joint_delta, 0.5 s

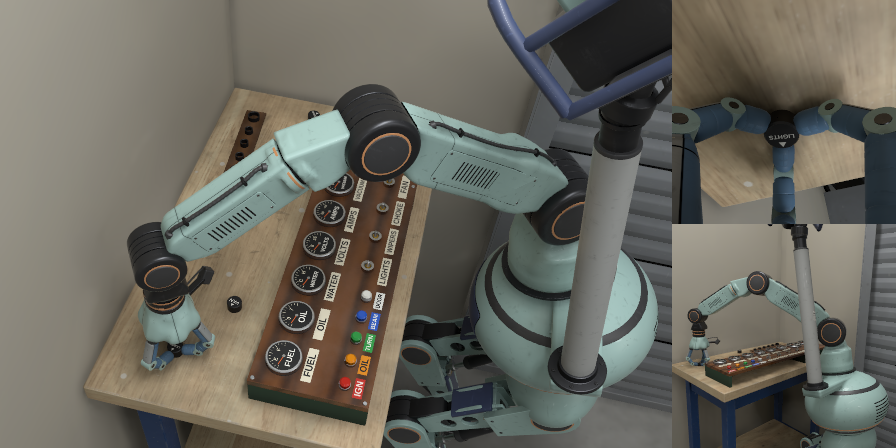R joints -30 44 69 -6 57 -96, 517 309 2, 0 0 -100, -63 77 0, 20, tips 0 -20 132, 15 8 131, -14 8 132. Torso joints 172. Camera 172 896 1084, 11 -65 -75, -97 -22 5

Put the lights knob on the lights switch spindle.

R501402605499493593485t500521484i473485474m527485472
